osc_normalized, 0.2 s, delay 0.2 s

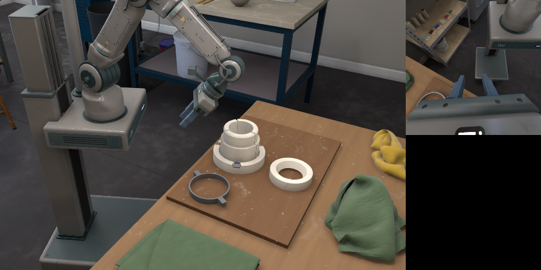R 386 -196 966, -63 -6 -77, -12 99 1, 40. Base. Camera 533 -1280 1615, -7 84 -54, 100 9 1

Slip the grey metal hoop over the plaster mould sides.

[-0.003, -0.059, -0.061, -0.011, 0.024, 0.327, 0.27, 0.000, 0.000, 0.000]
